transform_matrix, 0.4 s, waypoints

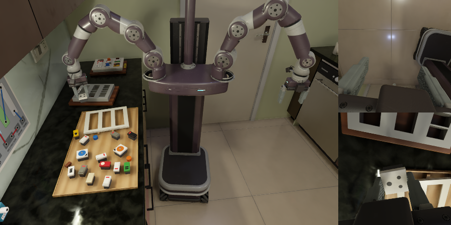R 130 -600 113, 0 1 -100, -40 91 1, 44. L 180 525 138, 0 0 -100, 0 -100 0, 94. Base. Camera 1131 -27 770, -79 -6 -61, -6 100 -2
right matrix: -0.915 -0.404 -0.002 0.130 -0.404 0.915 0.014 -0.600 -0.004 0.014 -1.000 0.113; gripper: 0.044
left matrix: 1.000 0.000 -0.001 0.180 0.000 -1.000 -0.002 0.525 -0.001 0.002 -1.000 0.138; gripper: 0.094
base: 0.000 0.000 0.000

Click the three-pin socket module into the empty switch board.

right matrix: -0.995 -0.099 -0.005 0.053 -0.099 0.995 0.006 -0.655 0.004 0.007 -1.000 0.113; gripper: 0.034
base: 0.000 0.000 -0.001
